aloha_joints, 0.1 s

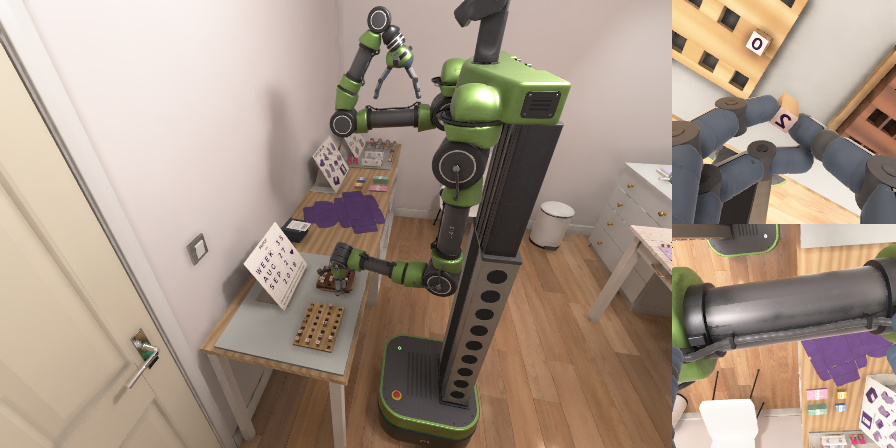R joints -2 78 129 -1 113 1, 266 -213 1587, 0 0 -100, 100 0 0, 126, tips 0 -75 146, 12 74 147, -12 74 147. L joints -14 -7 97 29 -66 123, 434 91 889, 0 6 -100, 44 -90 -6, 0, tips 0 11 145, 12 -12 145, -12 10 129. Torso joints 790. Base. Camera 211 986 1831, 20 -81 -56, -98 -22 -3
[-0.246, -0.130, 1.699, 0.505, -1.156, 2.153, 0.00, 0.000, 0.011, 0.145, 0.012, -0.012, 0.145, -0.012, 0.010, 0.129, -0.031, 1.356, 2.256, -0.021, 1.974, 0.016, 1.00, 0.000, -0.075, 0.146, 0.012, 0.074, 0.147, -0.012, 0.074, 0.147, 0.790, 0.000, 0.000, 0.000]

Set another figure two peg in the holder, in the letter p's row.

[-0.431, -0.042, 1.600, 0.423, -1.051, 2.347, 0.00, 0.000, 0.003, 0.141, 0.012, -0.005, 0.143, -0.012, 0.012, 0.128, -0.031, 1.356, 2.256, -0.021, 1.974, 0.015, 1.00, 0.000, -0.075, 0.146, 0.012, 0.074, 0.147, -0.012, 0.074, 0.147, 0.790, 0.000, 0.000, 0.000]
